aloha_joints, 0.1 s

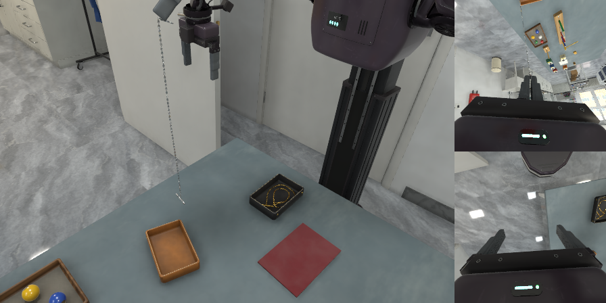R joints 133 37 -127 104 -74 30 150, 483 -204 225, 0 0 -100, 0 100 0, 110. L joints 125 13 -100 57 -68 6 108, 720 49 459, 68 -17 -71, 43 88 20, 3. Torso joints 747. Camera 959 469 577, -51 -60 -61, -77 64 1
[2.187, 0.230, -1.746, 1.002, -1.190, 0.106, 1.892, 0.03, 2.322, 0.652, -2.211, 1.818, -1.296, 0.521, 2.619, 1.00, 0.747]

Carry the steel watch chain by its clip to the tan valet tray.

[2.157, 0.213, -1.783, 0.936, -1.149, 0.111, 1.846, 0.00, 2.321, 0.652, -2.211, 1.819, -1.295, 0.521, 2.619, 1.00, 0.747]
